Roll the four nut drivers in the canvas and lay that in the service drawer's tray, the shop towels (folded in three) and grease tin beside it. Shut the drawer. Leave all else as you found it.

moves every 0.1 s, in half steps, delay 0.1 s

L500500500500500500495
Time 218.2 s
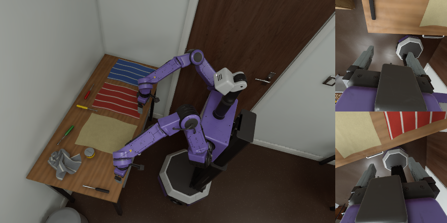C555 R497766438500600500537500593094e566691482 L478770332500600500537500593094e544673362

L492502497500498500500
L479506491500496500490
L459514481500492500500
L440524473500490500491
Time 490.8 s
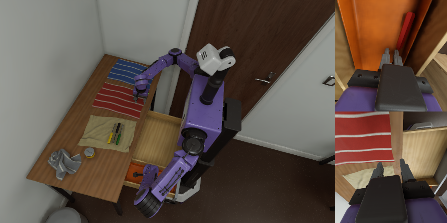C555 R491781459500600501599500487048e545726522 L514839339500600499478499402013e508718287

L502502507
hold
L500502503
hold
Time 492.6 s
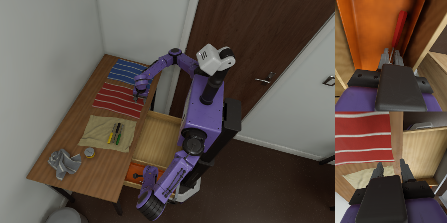C555 R491781459500600501599500487048e545726522 L513837337500600501478501402017e511716285

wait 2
L500502500
L500506500500502500500
L500510500
L500512500500504500500
L500512500500504500500
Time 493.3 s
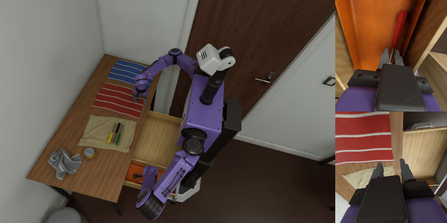C555 R491781459500600501599500487048e545726522 L514838337500600501477501403017e510717285

L500512497498504499500
L501508498
L500504500500502500500
hold
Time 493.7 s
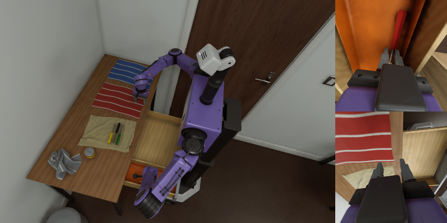C555 R491781459500600501599500487048e545726522 L514840336501600500475500403017e509718287

hold
hold
L500500500500500500493
hold
hold
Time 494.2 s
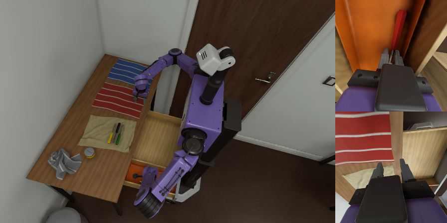C555 R491781459500600501599500487048e545726522 L514841336500600500475501403017e509718287

L500500500500500500496
hold
L500500500500500500497
hold
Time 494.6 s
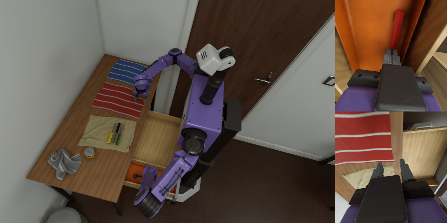C555 R491781459500600501599500487048e545726522 L513841336500600500475501403005e509718287

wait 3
L500498500
L502496501
L500492503499500502500
L501488506
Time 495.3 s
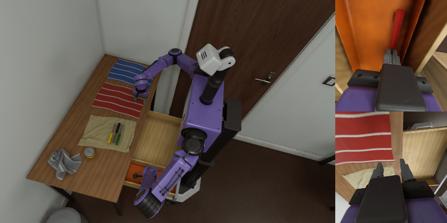C555 R491781459500600501599500487048e545726522 L514840337500600500475500403005e509718287

L501482508
L503476510
L501466511
L502456514e517482485
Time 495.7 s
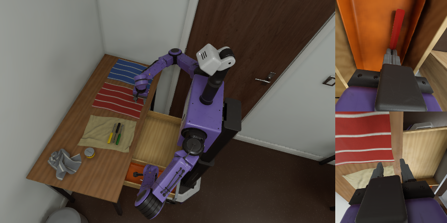C555 R491781459500600501599500487048e545726522 L514837338500600500475500403005e509716286

L498444519500498497500e522478482
L494432523498498496500e523474480
L489422527498496493500
L484416530497494490500
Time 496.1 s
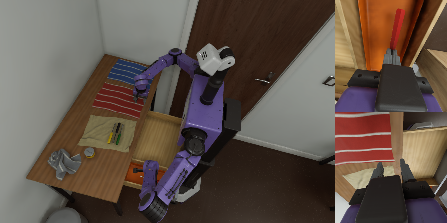C555 R491781459500600501599500487048e545726522 L513826342501600500476500403005e513712283

L478418538496488492500
L471422543497482495500
L466428550498476496500
L461436553497470498500e461468530
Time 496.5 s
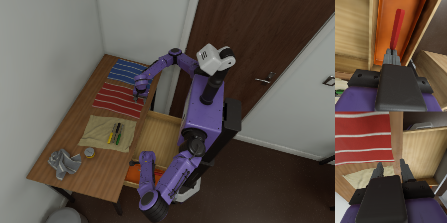C555 R491781459500600501599500487048e545726522 L509811348505600498484499401005e513706282

L460450555498466499500
L461466553498466499500
L463476550500466500500
L465482548499466502500
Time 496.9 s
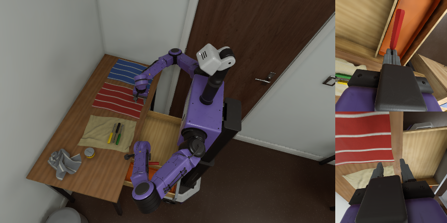C555 R491781459500600501599500487048e545726522 L502803358507600498504498400005e506701289

L466482550500466503500
L467484548499466504500
L467486548501464506500
L469488547501464506500
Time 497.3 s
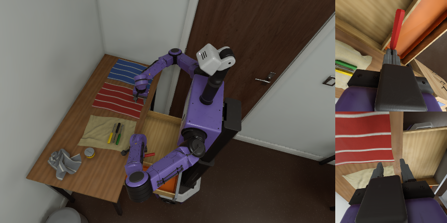C555 R491781459500600501599500487048e545726522 L496800367505600499526498403005e498697298

L469488547501462506500e476494537
L469488547499462504500
L470492545500462503500
L470492542500466503500
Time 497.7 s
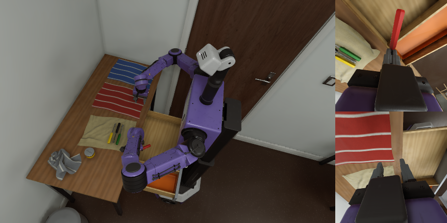C555 R491781459500600501599500487048e545727522 L490797375502600499548498412005e493695305

L479496530500476503500
hold
hold
hold
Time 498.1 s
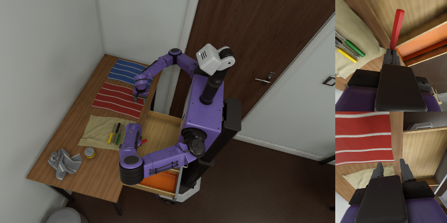C555 R491781459500600501599500487048e545726522 L486797380501600499560499420005e490694312

hold
hold
L489498514502488501500
L478496528502474501500
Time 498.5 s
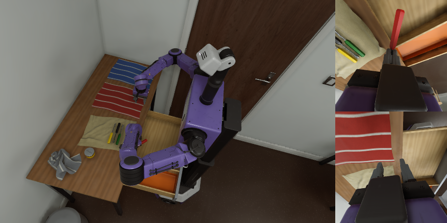C555 R491781459500600501599500487048e545726522 L486797380501600500560499420005e490694312

L469496539502464501500
L468498544500462500500e483502545
L466502547500460500500e483504545
L467504548500458500500e483508548
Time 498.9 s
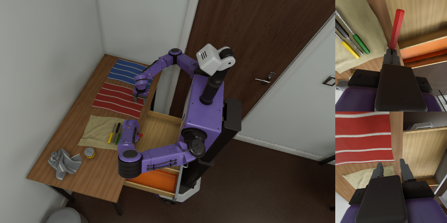C555 R491781459500600501599500487048e545726522 L481797387500600500576500435005e488693318

L465506548502456501500
L466510547502456501500
L466512547502458501500
L468514544500460500500
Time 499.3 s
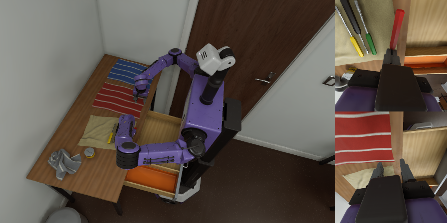C555 R491781459500600501599500487048e545726522 L475798396500600500591500458005e485695327

L472516539500466500500
L477518533500472500500
L483522525502478501500
L488528519502484501500
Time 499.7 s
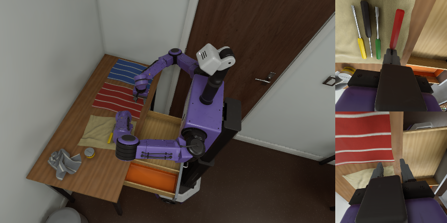C555 R491781459500600501599500487048e545726522 L470801403500600500598500478005e483697336

L490536513502490501500e495532519
L493542509500494500500
L491540505
L486530505
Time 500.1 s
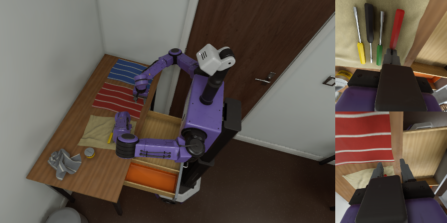C555 R491781459500600501599500487048e545727522 L468808405500600500599500484005e483701340

L482516504
L482508504
L480500502
L480500502
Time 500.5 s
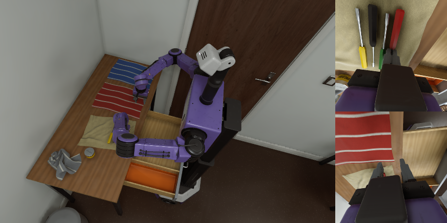C555 R491781459500600501599500487048e545727522 L465811406500600500599500484005e482705342

L483500502
L486500502
L489500501
L489500501
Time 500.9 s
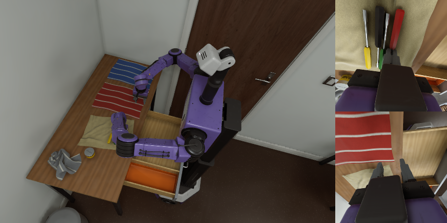C555 R491781459500600501599500487048e545727522 L462811406500600500599500484005e482706342

L492500501
L493500502
L494500501
hold
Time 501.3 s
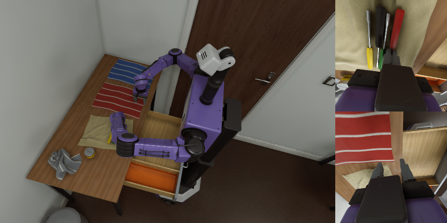C555 R491781459500600501599500487048e545727522 L460811407500600500599500484005e482706343

hold
hold
hold
L500500500500500500510
L500500500500500500507
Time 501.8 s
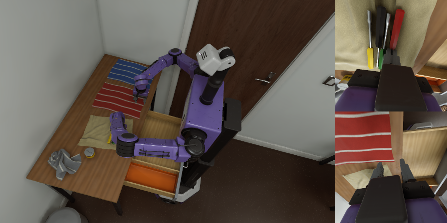C555 R491781459500600501599500487048e545727522 L460811407500600500599500484007e482706343

hold
hold
L500500500
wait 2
R494506485 L500490500
R486512469 L501478498500498500500
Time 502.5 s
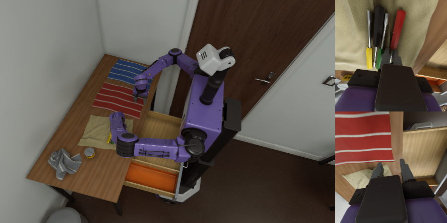C555 R491781459500600501599500487048e545727522 L460811407500600500599500484012e482706343

R475522450497500500500 L501466498e501480486
R468528440 L503462492500498500509e501480483
R465536437499498502500 L508458481
R466540440 L514460465500500500516
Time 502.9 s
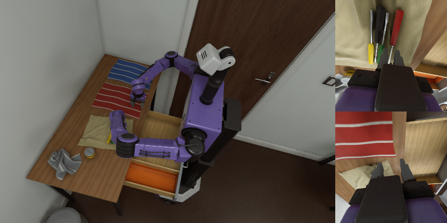C555 R486785450501600500599499487048e539729517 L460805406500600500599500486021e482703341

R466544443499496502500 L522466446
R464546446499496502500 L529476431500500500507
R463552450500496500500 L532492426500498500500e513482434
R462554455500496500497 L533508432498496499503e513492441
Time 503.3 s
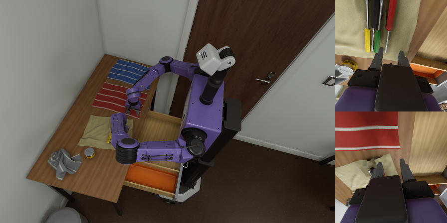C555 R479793440500600500599500489048e531734508 L464799396499600501599501486043e484696332

R467552464499496502500 L530518442498496499500e510504455
R474542475499496502500 L525520459498496499500
R485526486 L516514477500496500500
L507508491
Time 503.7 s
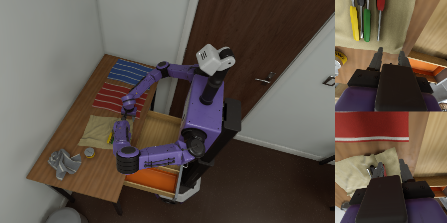C555 R474802433501600500600499491045e526738499 L469802386500600500599500488046e486696322

R500502500
hold
hold
hold
hold
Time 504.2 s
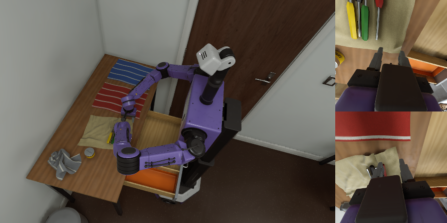C555 R473803433500600499600500491045e526738498 L470803386499600500599501489046e486696321

R498510503502498501500 L500510497
R495520509 L498520496498502499500
R496532512500496500500e508518499 L498530496
R495534513500496500500e510520497 L495534496500504500500
R495534513500494500500 L495532496
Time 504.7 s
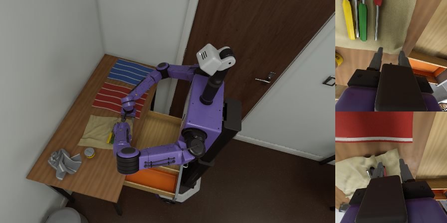C555 R473806434500600500600500493045e527740498 L470806385500600500599500488046e486698322

R494530511 L497528495500502500500
R497520508 L498518496
hold
hold
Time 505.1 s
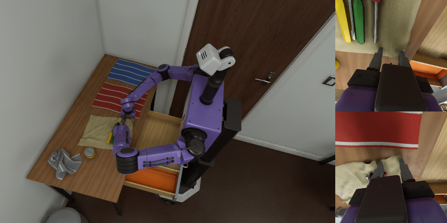C555 R472811436500600500600500495045e528742497 L469811384500600500599500487046e485701323

hold
hold
R500502500 L500502500
R500504500 L500504500
R500508500 L500506500
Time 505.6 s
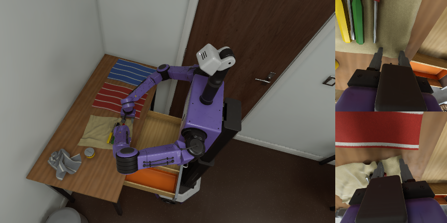C555 R472812436500600500600500495045e528742497 L469812384500600500599500487046e485701323

R500508500 L500506500
R500508500 L500506500
R500508500500500500497 L500506500500500500496
R500506500 L497508500
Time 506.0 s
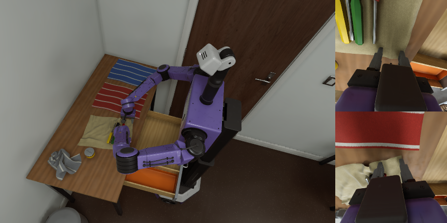C555 R472812436500600500600500495045e528743497 L469812384500600500599500487045e485702324

R500506500500500500496 L496508502500500500496
L494506501
R500506500500500500496 L492506501500500500496
hold
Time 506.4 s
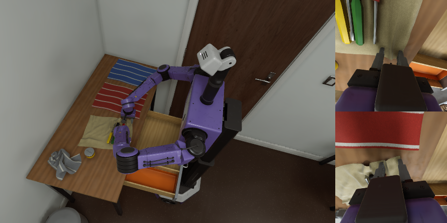C555 R472812436500600500600500495034e528743497 L469812384500600500599500487034e485702324

R499506502500500500496 L493506499500500500496
L493506499
R499506502500500500496 L492506501500500500496
L492506501
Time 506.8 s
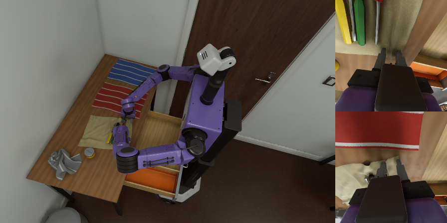C555 R472812436500600500600500495026e528743497 L468812385500600500599500487026e485702324

R499506502500500500496 L492506501500500500496
hold
R499506502500500500496 L493506499500500500496
L493506499
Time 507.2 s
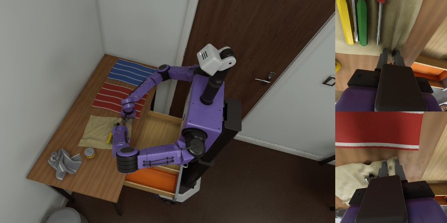C555 R472812436500600500600500495019e528743497 L467812385500600500599500487018e485702325

R497506500500500500495 L492506501500502500496
hold
R499508502500500500493 L493506499500500500493
R499506502500500500493 L490506500500500500493
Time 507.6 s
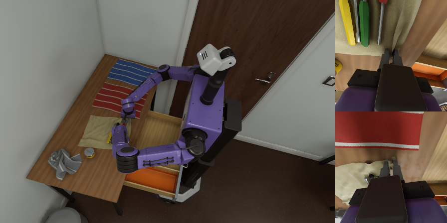C555 R472812436500600500600500495005e528743497 L466812385500600500599500486005e485702325

R499506502500500500495 L489506501500500500495
L490506500
L493508499
hold
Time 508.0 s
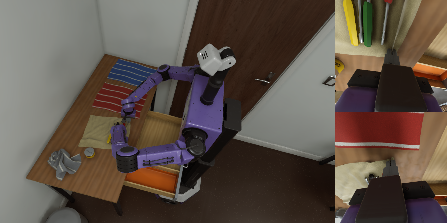C555 R472812436499600500600501496002e528743497 L464812385500600500599500486002e484703325

L496506499
R499508502
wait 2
R500506500
L498504499
R503504500501500498500 L500502497
